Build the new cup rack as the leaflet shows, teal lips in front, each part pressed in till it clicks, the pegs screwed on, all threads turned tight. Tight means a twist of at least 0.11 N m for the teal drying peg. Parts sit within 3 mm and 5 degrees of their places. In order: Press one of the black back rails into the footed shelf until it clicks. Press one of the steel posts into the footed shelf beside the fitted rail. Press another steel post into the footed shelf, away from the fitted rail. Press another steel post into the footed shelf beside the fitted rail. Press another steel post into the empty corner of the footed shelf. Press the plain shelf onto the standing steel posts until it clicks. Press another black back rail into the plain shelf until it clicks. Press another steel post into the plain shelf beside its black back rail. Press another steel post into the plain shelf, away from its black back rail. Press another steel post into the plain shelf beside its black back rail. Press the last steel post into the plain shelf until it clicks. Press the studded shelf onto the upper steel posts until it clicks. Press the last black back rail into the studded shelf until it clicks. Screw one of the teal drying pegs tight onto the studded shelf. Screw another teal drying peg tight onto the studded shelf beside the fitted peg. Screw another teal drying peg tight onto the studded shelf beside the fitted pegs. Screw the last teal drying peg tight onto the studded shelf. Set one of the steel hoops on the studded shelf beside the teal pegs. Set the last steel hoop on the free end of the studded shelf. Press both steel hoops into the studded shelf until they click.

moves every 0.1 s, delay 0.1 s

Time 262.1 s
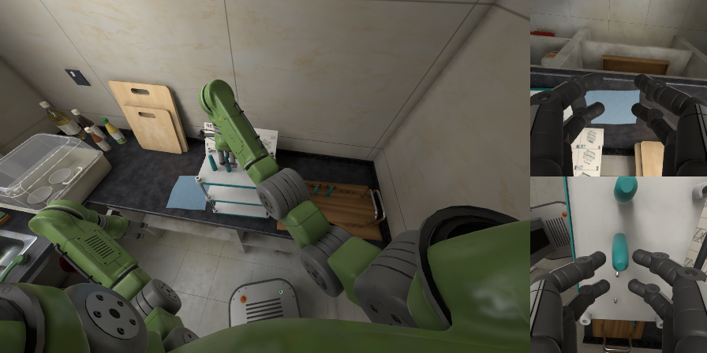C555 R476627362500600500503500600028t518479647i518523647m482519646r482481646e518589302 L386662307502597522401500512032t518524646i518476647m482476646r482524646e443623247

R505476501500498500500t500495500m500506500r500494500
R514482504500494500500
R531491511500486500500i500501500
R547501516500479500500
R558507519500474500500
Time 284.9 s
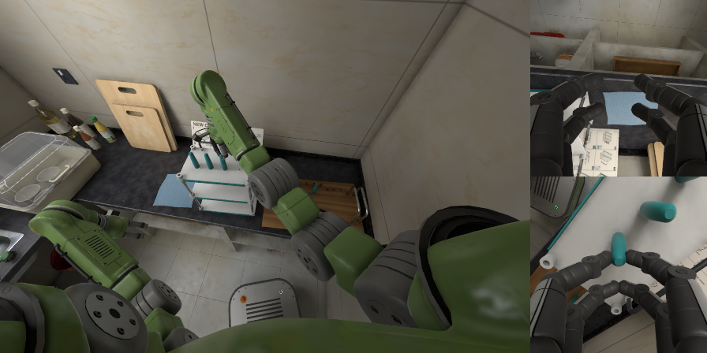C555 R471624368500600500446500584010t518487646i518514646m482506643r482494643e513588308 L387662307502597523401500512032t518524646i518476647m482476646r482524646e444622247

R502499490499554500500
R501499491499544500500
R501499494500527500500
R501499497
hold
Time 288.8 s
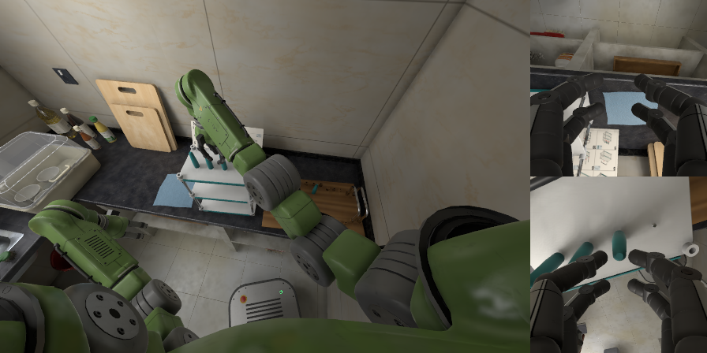C555 R465621361500600500595500468021t518481647i518518647m482518646r482482646e512578303 L387661307502597523401500512032t518524646i518476647m482476646r482524646e443623247

R511502498500442500500e506503500
R510504500499442500500e505502500
R509504502500443500500
R508505503500449500500e503501503
R506504504500458500500
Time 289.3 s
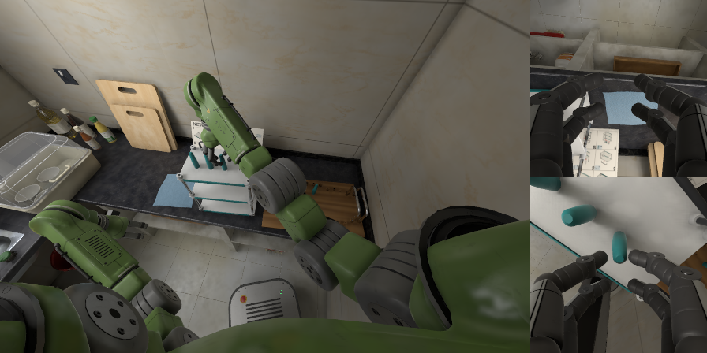C555 R469623362500600500576500565021t518481647i518518647m482518646r482482646e515580302 L386662307502597523401500512032t518524646i518476647m482476646r482524646e443623247

R504502502500475500500
hold
hold
R502499498500500500500
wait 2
R501500499t500503500i500497500m500498500r500502500
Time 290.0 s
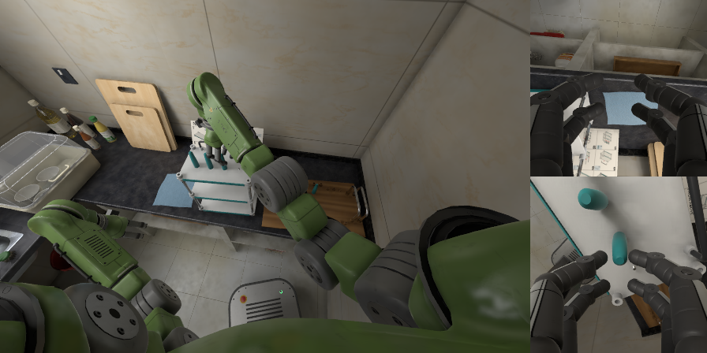C555 R470623363500600500553500585021t518481647i518518647m482518646r482482646e516579302 L386661307502597523401500512032t518524646i518476647m482476646r482524646e443623247

R501500499500501500500t500505500i500495500m500496500r500504500
R501499499500502500500t500505500i500495500
R501499499500502500500t500505500i500498500m500496501r500504501
R501499498500503500500i500500499m500496501r500504501
R501499497500506500500t500503499i500494498m500497499r500503499
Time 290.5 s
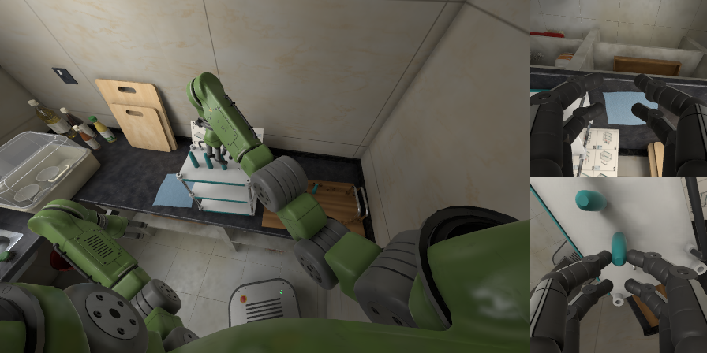C555 R470623363500600500555500583013t518487647i518516647m482514647r482486647e515579303 L386661307502597522401500512032t518524646i518476647m482476646r482524646e443623247

R499499496500520500500t500507496i500486494m500490495r500510495
R497500496500535500500t500512494i500478491m500484491r500516491
R495499495501549501500t500512494
R493499495501557500500t501513495i500479491m500489495r500511495
R492499497500561500500e493504504
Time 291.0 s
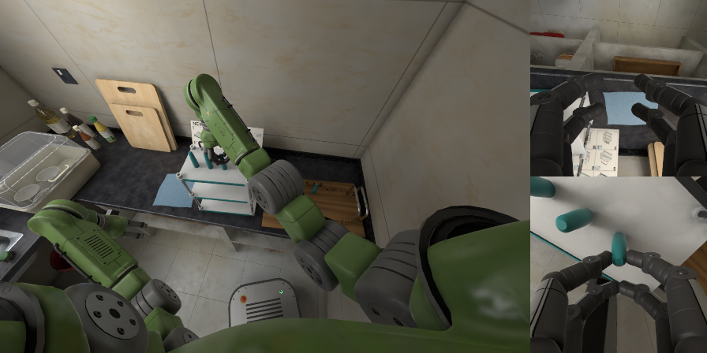C555 R468624361500600500591500541010t518488646i518514646m482506643r482494643e514582302 L386661307502597522401500512032t518524646i518476647m482476646r482524646e443623247

R492499499500562500500e493498504
R492499501500562500500t500513494e494496504
R493499503501562500500e493496504
R495499505501562500500e494497505
R496499506500562500500e494501508 Le499500501
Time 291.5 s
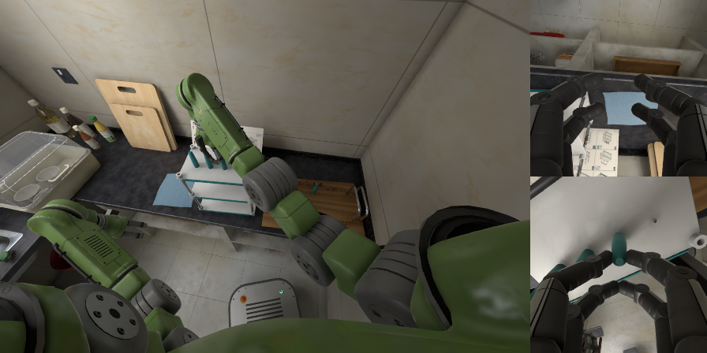C555 R463623362501600500577500436010t518488646i518514646m482506643r482494643e511582304 L386661307502597523401500512032t518524646i518476647m482476646r482524646e443622247

R498499507500562501500e495501509 Le499499501
R500499508501562500500
R502499508501562500500e497501508 Le499499501
R504499508500562500500
R506499507500562500500e500499506
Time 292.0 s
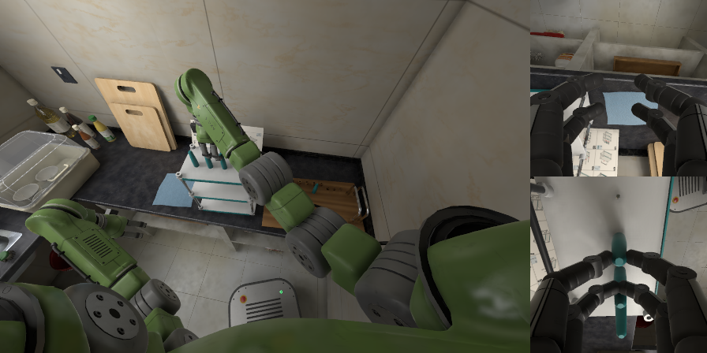C555 R462623367500600500477500403010t518488646i518514646m482506643r482494643e509582308 L387660307502597522401500512032t518524646i518476647m482476646r482524646e443621247

R508499506500562500500e502498504
R509499504501562500500e503499503
R510499502501562500500e504501502
R511499500500562500500e505501501
R511499498500562500500e506501501
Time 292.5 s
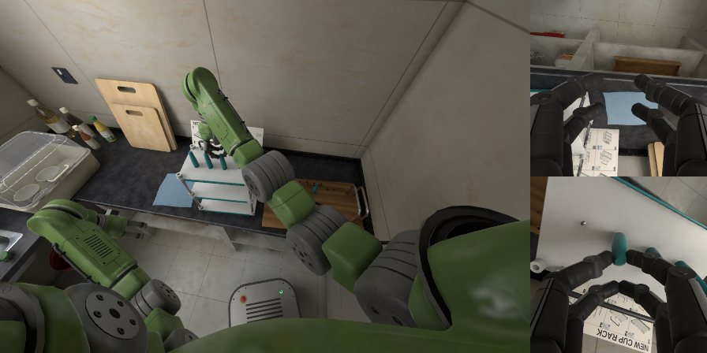C555 R466623370500600500403500478010t518488646i518514646m482506643r482494643e510583310 L387661307502597522401500512032t518524646i518476647m482476646r482524646e444622247

R511499496500562500500e506499498 Le499500501
R510499494500562500500e507498496 Le499502501
R509499492500562500500
R507499491500562500500
R505499490500562500500
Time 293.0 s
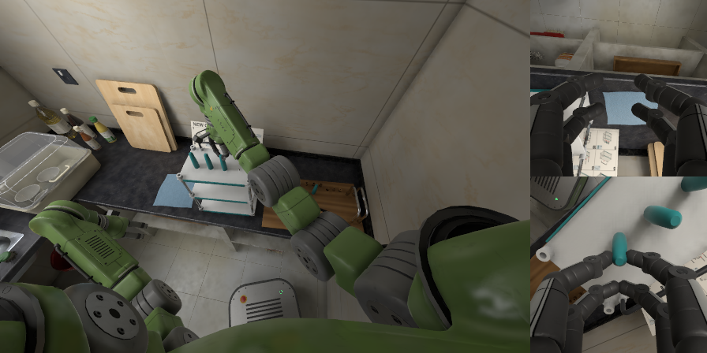C555 R470625368500600500437500578010t518488646i518514646m482506643r482494643e513585308 L386662307502597522401500512032t518524646i518476647m482476646r482524646e443623247

R504499489500561500500
R502499490500554500500
R500499492500545500500
R500499494500527500500
R501499497
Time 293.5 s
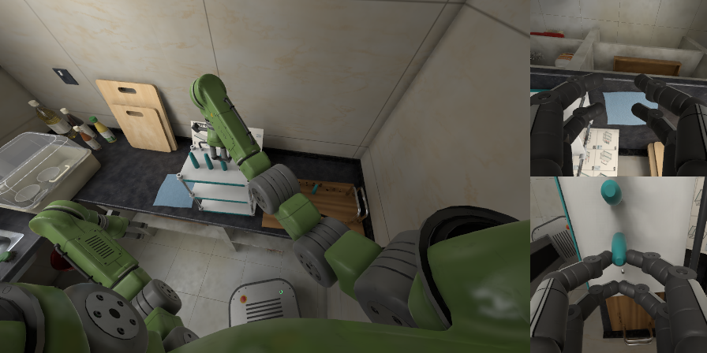C555 R471625364500600500526500596010t518488646i518514646m482506643r482494643e514590306 L386662307502597522401500512032t518524646i518476647m482476646r482524646e443623247

hold
hold
Rt500507497i500489496m500495498r500505498
R502499499500496500500t500501500i500499500m500499500r500501500
R502500501500483500500t500499500i500501500m500501500r500499500
R502501504500467500500t500498500i500501500m500502500r500498500
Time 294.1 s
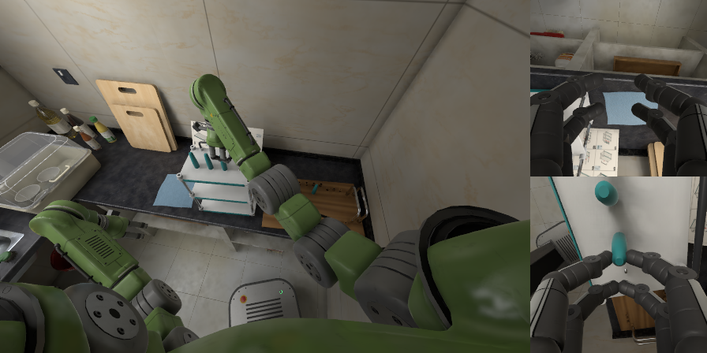C555 R471625364500600500528500596011t518488646i518515647m482506644r482494643e514590306 L386662307502597522401500512032t518524646i518476647m482476646r482524646e443623247

R502502506500454500500t500498500i500501500m500502500r500498500
R501503507500446500500t500497500i500502500m500503500r500497500
R499503508500443501500t500494500i500505499m500508501r500493501
R497502507500442501500m500509502r500491502
R496502505500442500500i500502500m500509502r500492502
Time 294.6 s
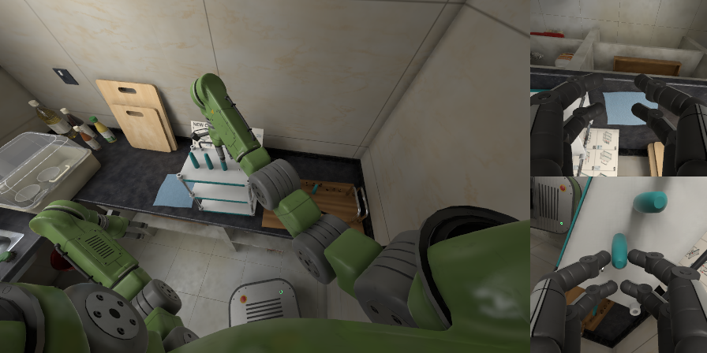C555 R470626367500600499450500586019t518484647i518518647m482510644r482490644e514586308 L386662307502597522401500512032t518524646i518476647m482476646r482524646e443623247

R495502503500443500500m500506502r500494502
R494502502500449500500
R495501501501458501500
R498500500501475501500r500499500
Rm500501500r500499500
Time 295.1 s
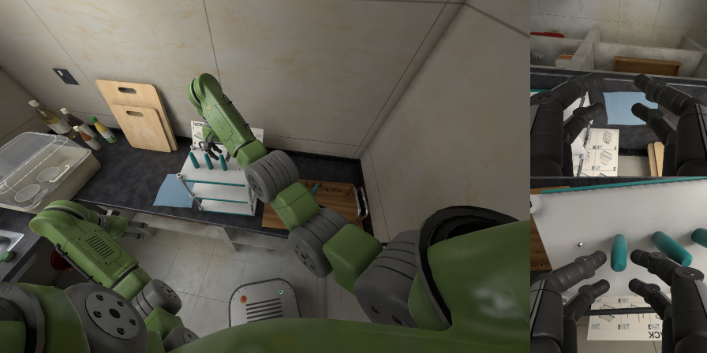C555 R467627370500600499401500510024t518480647i518520647m482519646r482481646e512581309 L387662307502597523401500512032t518524646i518476647m482476646r482524646e443623247

R502499498500499500500
hold
Rt500503500i500497500m500497500r500502500
Rt500505500i500495500m500495500r500504500
R501500499500501500500i500495500
R502499499500502500500t500505500i500494500m500495500r500504500
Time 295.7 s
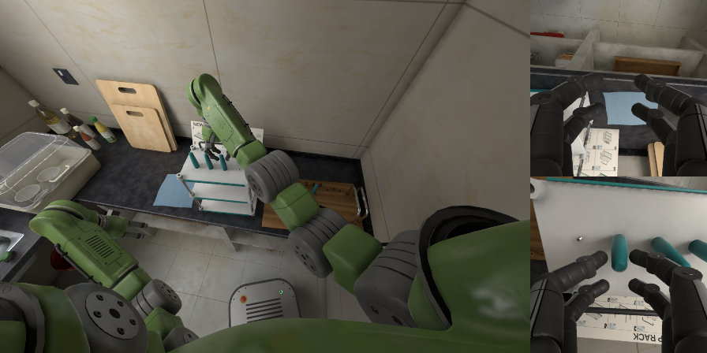C555 R467627370500600500400500502020t518482647i518518647m482518646r482482646e512581309 L386662307502597522401500512032t518524646i518476647m482476646r482524646e443623247

R502499499t500505500i500497500m500495500r500504500
R502499499500502500500t501500500i500500499m500495500r500504500
R502499499500502500500i500500499m500496500r500504500
R502499499500503500500t500503499i500496499m500499500r500501500
R502499499500505500500t500515494i500479492m500484492r500516493
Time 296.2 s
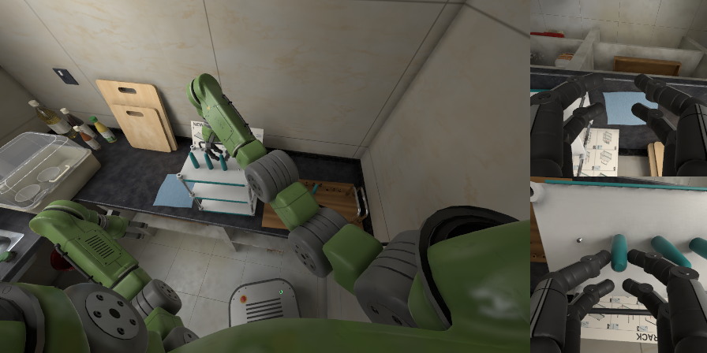C555 R467628370500600499400500505016t519485647i518517647m482511647r482487646e512581309 L386662307502597523401500512032t518524646i518476647m482476646r482524646e443623247

R504499498500513500500t500526487i500464481m500469481r500530482
R505499498501522500500t500532481i500456470m500462472r500538473
R506499497501530500500t500531481m500467475r500533475
R507499496500536500500t500531481r500534476
R507499495500538501500
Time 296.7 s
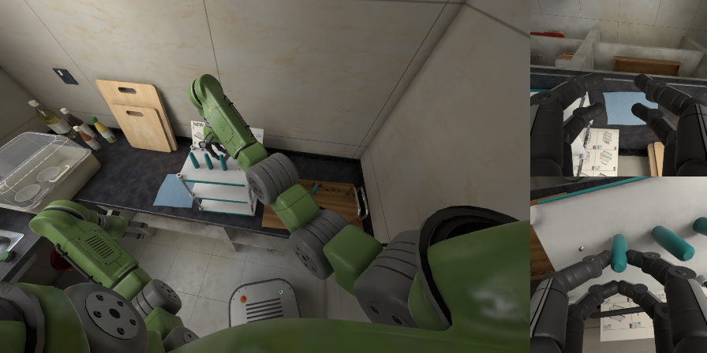C555 R468628369501600500406501535010t519488646i518514646m482504643r482494643e512584308 L387662307502597522401500512032t518524646i518476647m482476646r482524646e443623247

R506499495500539500500r500533476
R506499494500539500500
R505499494500539500500
R504499493500538500500
R503499493500537500500
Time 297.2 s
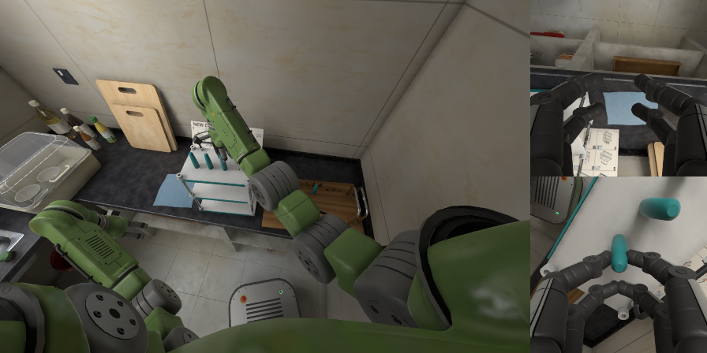C555 R470628367500600500451500587010t518488646i518514646m482504643r482494643e514589308 L387662307502597522401500512032t518524646i518476647m482476646r482524646e443623247

R503499494500534500500
R502499494500528500500
R502499496500517500500
hold
hold
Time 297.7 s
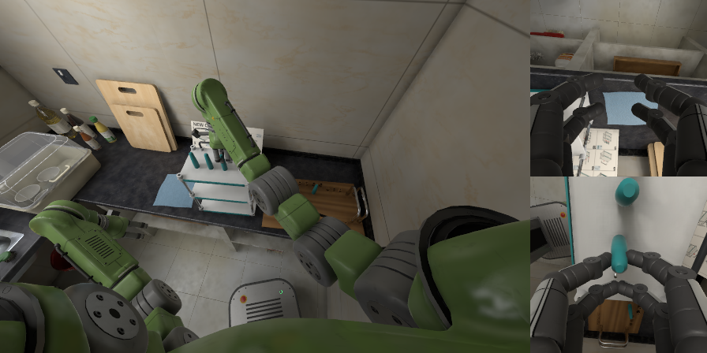C555 R471628365500600500500500600010t516488646i518514646m482504643r482494643e514593306 L387662307502597522401500512032t518524646i518476647m482476646r482524646e444623247

Rt502524487i499465480m500474483r500526483
R502499499500500500500t501508496i500487495m500490495r500510495
Rt500499500i500500501m500501500r500500501
Rt500499500i500501500r500499500
Rt500499500i500502500m500501500r500499500
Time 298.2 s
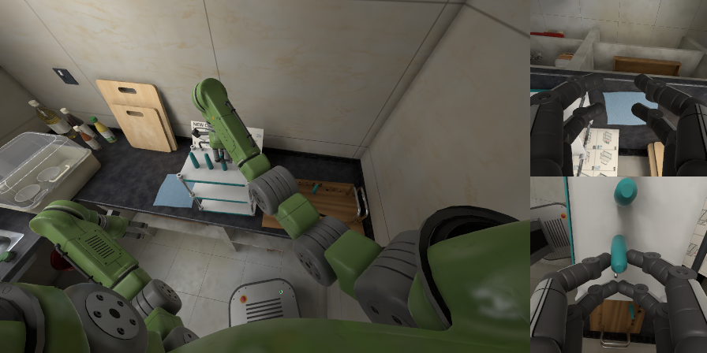C555 R471628365500600500501500600013t516486646i518515647m482506644r482493644e514593307 L387662307502597523401500512032t518524646i518476647m482476646r482524646e444623247

Rt500498499i500502499m500501499r500498499
Rt501495499i500505499m500507500r500494500
Rt502492500i500506499m500511502r500491501
Rt502495501i500504500m500512503r500490502
R502497498m500509502r500492502
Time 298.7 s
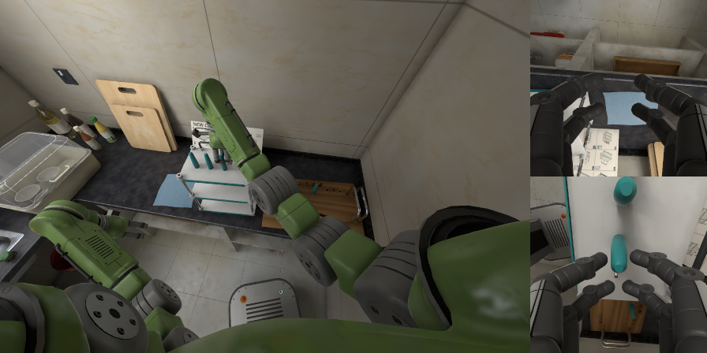C555 R471628365500600500501500600025t517480646i518521646m482513644r482486644e514593307 L386662307502597522401500512032t518524646i518476647m482476646r482524646e443623247

R502489498t501494501i500505501m500511502r500489502
R502481499t501493500i500506500m500510501r500490501
R503477499500499500500
R506479499500498500500
R520490501500492500500
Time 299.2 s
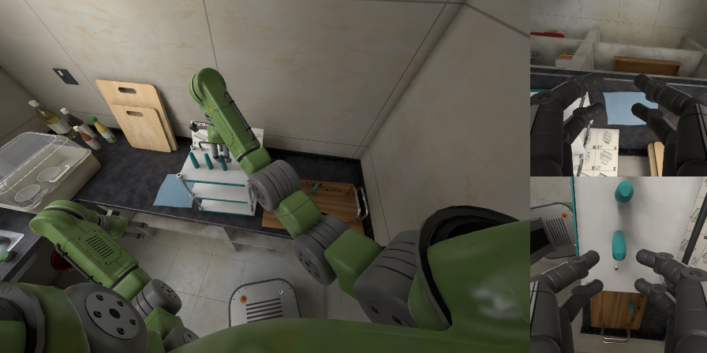C555 R471620365500600500500500600039t519472647i518527646m482527647r482473646e514587307 L386662307502597522401500512032t518524646i518476647m482476646r482524646e443623247

R536503504500485500500
R549515506499479500500
R556523508500475500500
R558528508500473500500
R557530507500473500500
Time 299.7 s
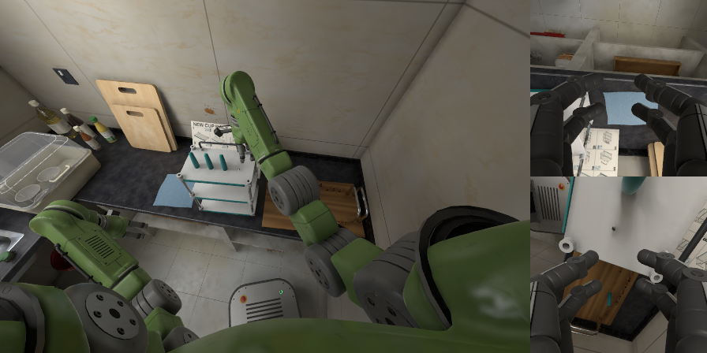C555 R492626368499600500468500595040t519472646i518528646m482528647r482472646e525589304 L387662307502597523401500512032t518524646i518476647m482476646r482524646e443623247

R555532507499473499500
R553535508500473499500
R552536508500473500500
R551537508500473500500
R551538508500473499500
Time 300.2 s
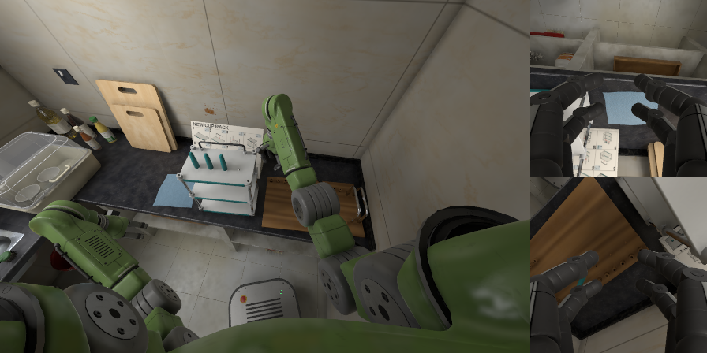C555 R520644372499600499427500568040t519472646i518528646m482528647r482472646e539600301 L386662307502597523401500512032t518524646i518476647m482476646r482524646e443623247

R550539508500473499500
R549540508501472500500
R548540508501472500500
R548541508501473500500
R548541509501473499500
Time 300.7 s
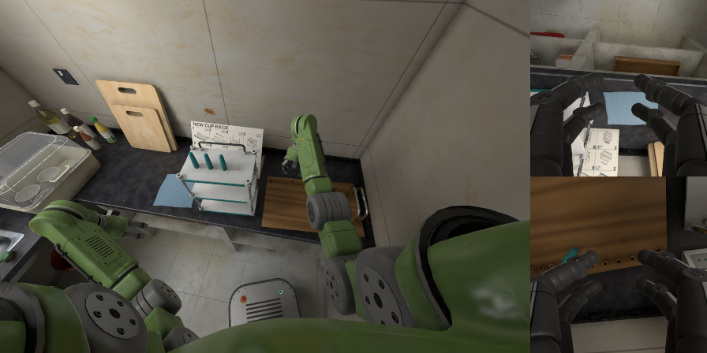C555 R545665377500600499403500524040t519472646i518528646m482528647r482472646e550609300 L386662307502597523401500512032t518524646i518476647m482476646r482524646e443623247

R547542509501472499500
R546541509500472500500
R544538509501474500500
R541534509501476500500
R532527506501481499500
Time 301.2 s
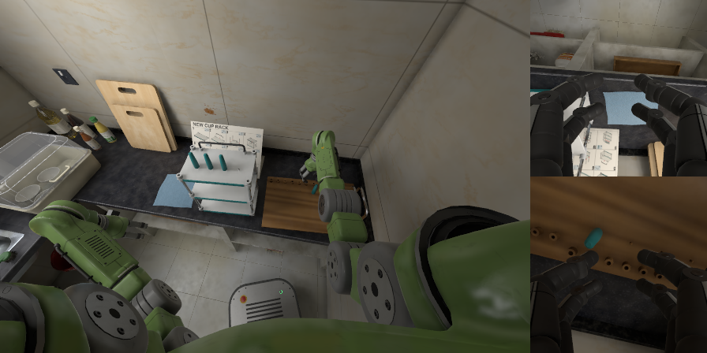C555 R569686381499600499403499476040t519472646i518528646m482528647r482472646e559613305 L386662307502597523401500512032t518524646i518476647m482476646r482524646e443623247

R522517505501487499500
R511508502
R504501500501498500500
hold
hold
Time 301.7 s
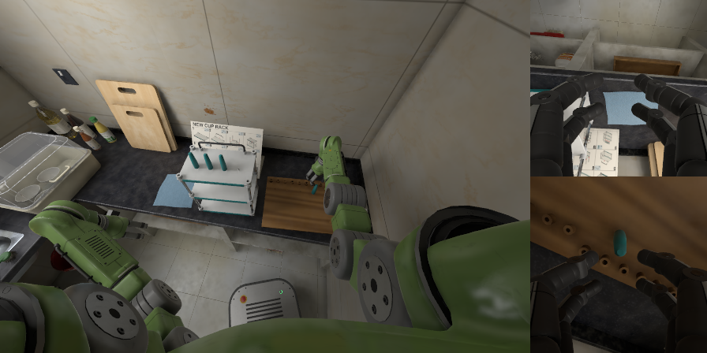C555 R577693383500600500408500461040t519472646i518528646m482528647r482472646e564612309 L386662307502597522401499512032t518524646i518476647m482476646r482524646e443623247

hold
hold
R499500500
hold
hold
R499499499
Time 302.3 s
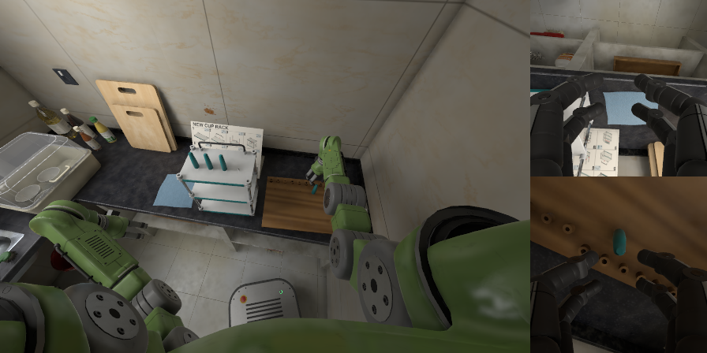C555 R577693383500600500408500461040t519472646i518528646m482528647r482472646e564612309 L386662307502597522401499512032t518524646i518476647m482476646r482524646e443623247

hold
hold
R500505499t500505500i500495500m500495500r500505500
R500511498
R500513498m500495500
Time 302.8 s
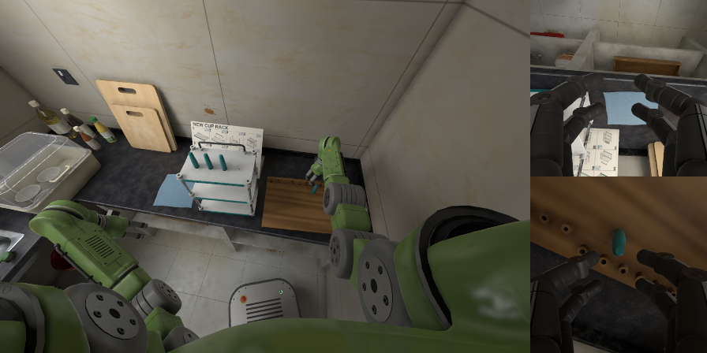C555 R577695384500600500408500461036t519474646i518526646m482526647r482474646e564613310 L386662307502597523401499512032t518524646i518476647m482476646r482524646e443623247

R500512498t500505500i500496500m500495500r500505500e501491507 Le499501501
R501510499t500505500i500496500m500495500r500505500e501493507
R500508499i500496500m500495500
R500506498t500505500i500496500m500495500r500505500
Rt500504500i500496500m500495500r500505500
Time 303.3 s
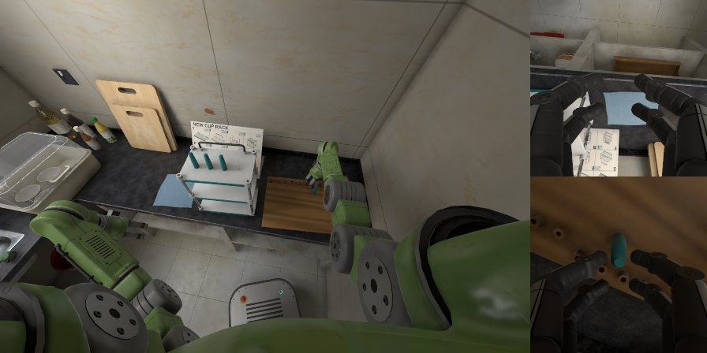C555 R577701383500600500408500461023t519481646i518520646m482519647r482481646e564612312 L386662307502597522401499512032t518524646i518476647m482476646r482524646e443624247

Rt500504500i500496500m500495500
Rt500504500i500496500m500495500r500505500
R500499499t500504500i500496500m500495500r500505500
Rt500502500i500498500r500505500
Rt500503499i500495498m500495498r500504498
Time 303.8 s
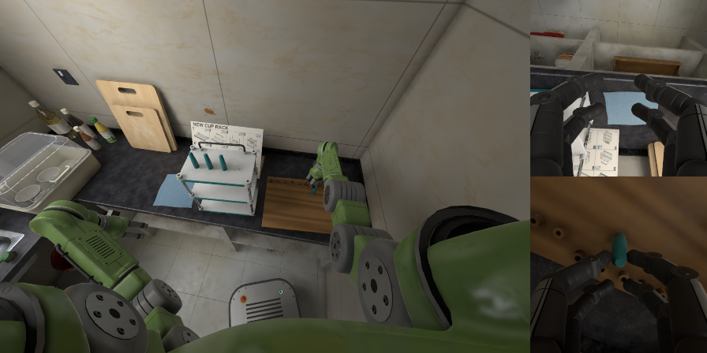C555 R577701383500600500408500461014t519486647i518516647m482512647r482488647e564612312 L386662307502597522401499512032t518524646i518476647m482476646r482524646e443624247

Rt500506497i500489496m500491496r500508496
Rt500510495i500485493m500487493r500511494
Ri500485494m500490495
R500498499t500510496r500508497
R500494499t500509497i500487496m500493498r500506498
R500489499t500508497i500488496m500494498
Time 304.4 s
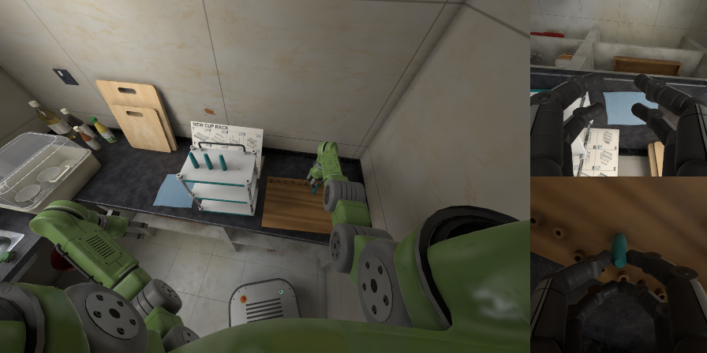C555 R577701383500600500408500461011t519487646i518514646m482505644r482493644e564612312 L386662307502597522401499512032t518524646i518476647m482476646r482524646e443624247

R500483499500499500500m500495498r500505498
R499478498500496500500i500489496
R496468498500485500500t500507497r500505498
R490458498500473500500r500504498
R483450499500464500500m500496498
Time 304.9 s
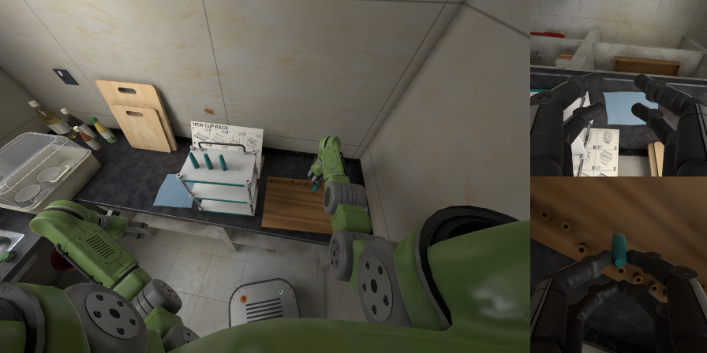C555 R576692383500600500412500453011t519487646i518515646m482505644r482493644e563611309 L386662307502597522401499512032t518524646i518476647m482476646r482524646e443624247

R476449499499460500500
R471449499499458500500i500490496e487483498
R468450499499458500500e486481499 Le499501501
R465452498500458500500
R463453499500458500500
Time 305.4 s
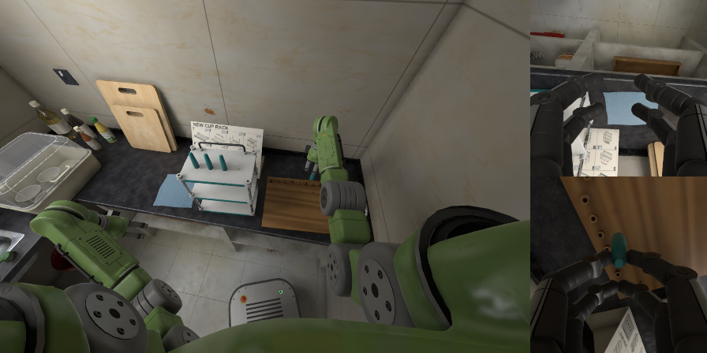C555 R564667383500600500463500407012t519487646i518515646m482505644r482493644e558603306 L386662307502597522401500512032t518524646i518476647m482476646r482524646e443624247

R461455497499458500500e484483504
R460455498499458500500e483484506
R458458497499459500500
R457458497500459500500e481479506
R456463495499459500500e480482506
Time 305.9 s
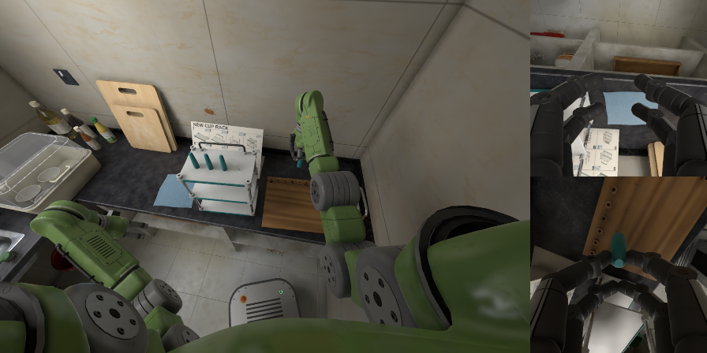C555 R543643383501600501536500407012t519487646i518515646m482505644r482493644e549592306 L386662307502597522401499512032t518524646i518476647m482476646r482524646e443625247

R454464494499459501500
R452467492500459501500e478482505
R451470490500459501500e477487503
R449475486500459500500e476488501
R448478482500459500500e475488497
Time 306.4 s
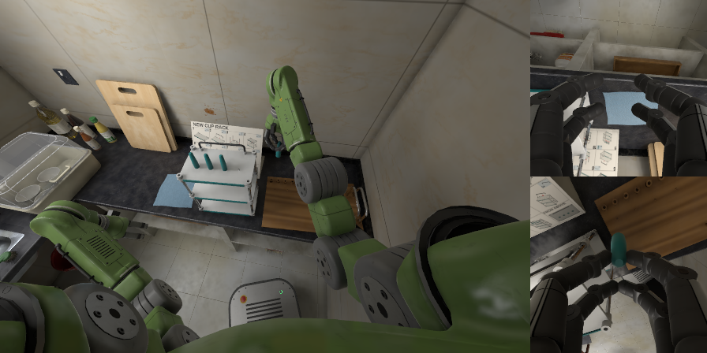C555 R518625380500600500589500455012t519487646i518515646m482505644r482493644e538583308 L386662307502597522401500512032t518524646i518476647m482476646r482524646e443625247

R449487476500460500500
R451493471500460501500e478497488
R456499467499462501500e481502485
R462503466499466501500
R473504472500473500500
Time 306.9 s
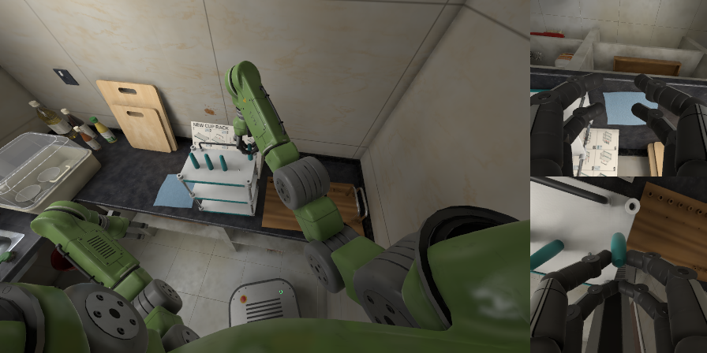C555 R492620368500600500597500526012t519487646i518515646m482505644r482493644e527580303 L386663307502597522401500512032t518524646i518476647m482476646r482524646e443625247

R484504480500482500500
R493502489500491501500
hold
hold
hold
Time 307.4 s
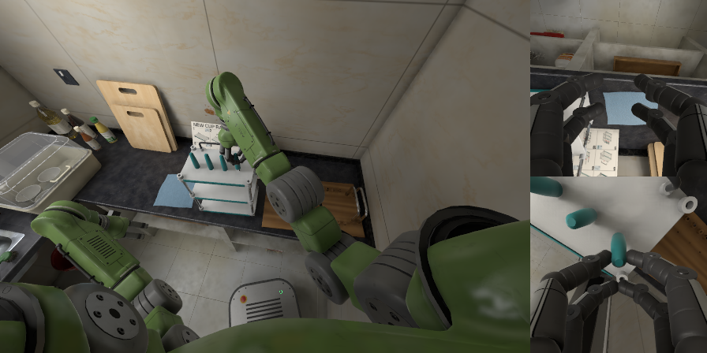C555 R483622360500600501585500552012t519487646i518515646m482505644r482493644e524581298 L386663307502597522401500512032t518524646i518476647m482476646r482524646e443625248

hold
hold
R502499498
R503499498
hold
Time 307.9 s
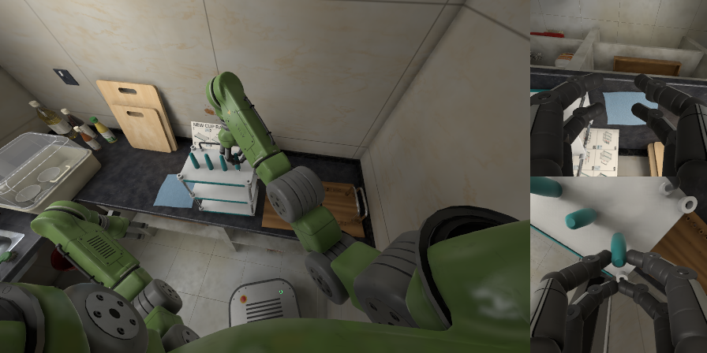C555 R483622360500600500585500552012t519487646i518515646m482505644r482493644e524581297 L386663307502597523401500512032t518524646i518476647m482476646r482524646e443625247

hold
hold
R502500499500498500500
R502501500500492500500
R503502500500485499500
R504503501500482499500e500502502
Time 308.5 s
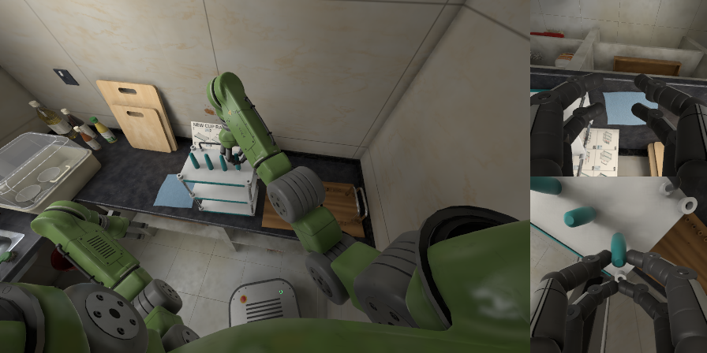C555 R483622360500600500583500556012t519487646i518515646m482505644r482493644e524581297 L386663307502597522401500512032t518524646i518476647m482476646r482524646e443625247

R504503500500484500500e500505502
R503504500500491500500
R502504500
R502506499
R502505498
